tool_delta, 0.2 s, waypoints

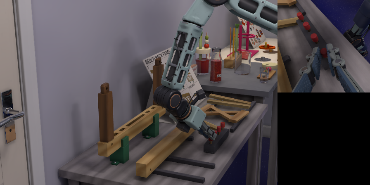R 236 590 1515, 55 64 53, 70 0 -72, 15. Base. Camera 1419, 0 28 96, 100 2 0

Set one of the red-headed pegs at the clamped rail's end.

R499500501500500500486
